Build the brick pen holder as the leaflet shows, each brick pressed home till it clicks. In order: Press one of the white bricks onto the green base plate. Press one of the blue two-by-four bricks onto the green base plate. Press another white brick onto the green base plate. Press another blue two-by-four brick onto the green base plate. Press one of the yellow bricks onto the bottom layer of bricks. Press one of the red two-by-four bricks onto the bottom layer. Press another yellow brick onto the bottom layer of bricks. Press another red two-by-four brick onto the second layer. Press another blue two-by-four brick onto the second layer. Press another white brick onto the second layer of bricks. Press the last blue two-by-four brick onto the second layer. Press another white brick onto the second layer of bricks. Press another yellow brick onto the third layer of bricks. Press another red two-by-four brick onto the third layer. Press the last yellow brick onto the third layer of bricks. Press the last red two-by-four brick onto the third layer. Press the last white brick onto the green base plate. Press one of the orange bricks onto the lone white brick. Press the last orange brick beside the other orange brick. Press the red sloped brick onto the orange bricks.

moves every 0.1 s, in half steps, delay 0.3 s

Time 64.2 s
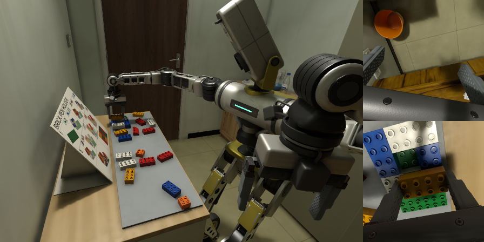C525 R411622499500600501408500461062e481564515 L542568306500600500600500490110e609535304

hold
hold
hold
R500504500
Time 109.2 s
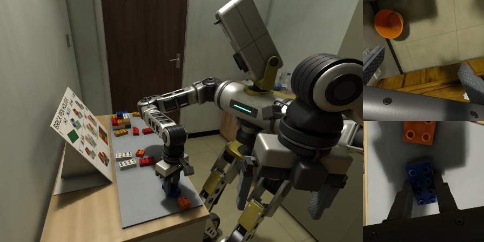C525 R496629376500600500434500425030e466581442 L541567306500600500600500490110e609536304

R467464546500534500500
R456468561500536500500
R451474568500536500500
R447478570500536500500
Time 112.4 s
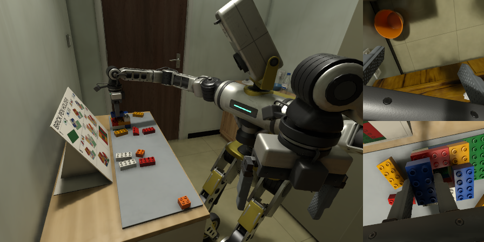C525 R418610484500600500460500592030e482564516 L541567306500600500600500490110e609536304

hold
R502512498
R502524500
R502524502
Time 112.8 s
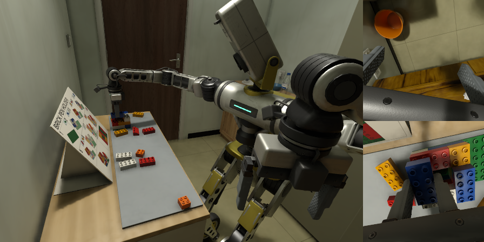C525 R417611484500600500461500592030e482564516 L541567306500600500600500490110e609536304

R502518500
R500512500
R500510500
R500514500
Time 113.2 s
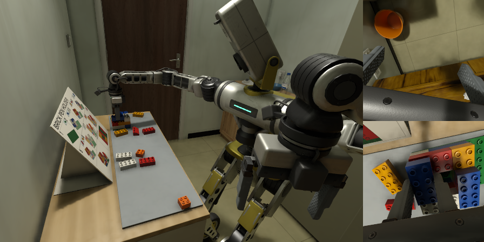C525 R418616484500600500460500592030e482564516 L541567306500600500600500490110e609536304

R500518500
R500526500
R500532500
R500518500
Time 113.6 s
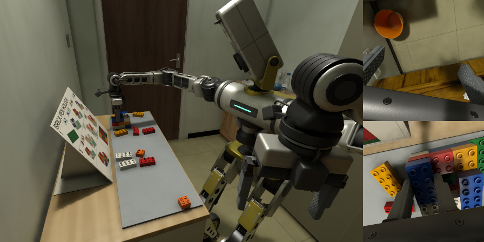C525 R418617484500600499460500592030e483564516 L541567306500600500600500490110e609535304

R500506500
R500504500
hold
R500504500500500500500
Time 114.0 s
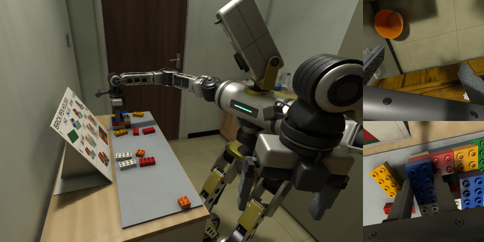C525 R418618484499600500461500592030e483564516 L541568306500600500600500490110e609536304

hold
hold
R500502500500500500510
hold
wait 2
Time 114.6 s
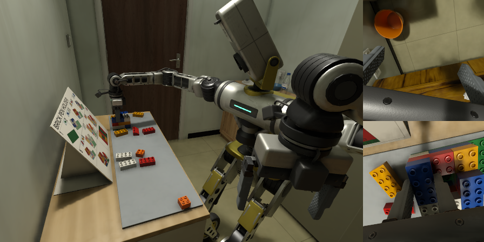C525 R418618484500600500461500592030e483564517 L541567306500600500600500490110e609536304

R500498500500500500503
R500486500
R502470498
R505456487500502500500
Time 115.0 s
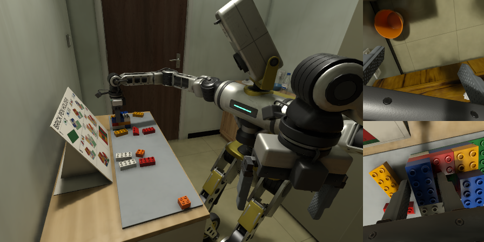C525 R418618484500600500461500592040e483564517 L541567306500600500600500490110e609536304

R511454473
R522474445500504500500
R534496422500506500500
R539508411500506498500e482502486
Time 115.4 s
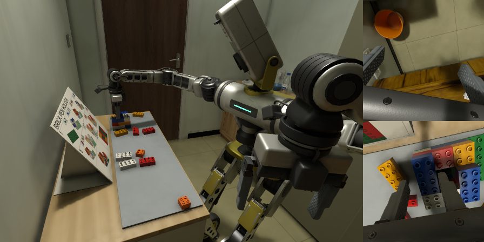C525 R418612483499600499461500592043e483564516 L541567306500600500600500490110e609536304

R541512409500504498500
R539514409500504500500
R539516411500506500500
R539518413500506500500
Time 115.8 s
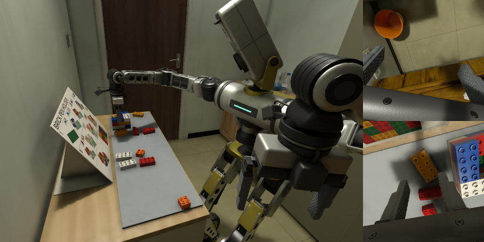C525 R426610465500600500465500594043e480564514 L541567306500600500600500490110e609536304

R539520413500506498500
R539522411
R537522412500504500500
R535524416500506500500
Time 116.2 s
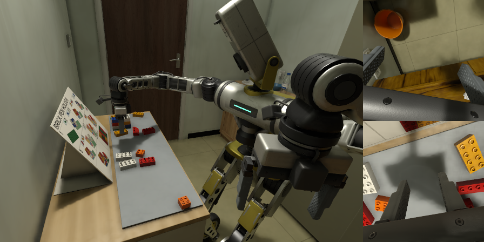C525 R435614445499600500469500595043e475567507 L541567306500600500600500490110e609535304

R532524426498506500500
R526526443498504500500
R518524462500502500500
R508514481500502500500
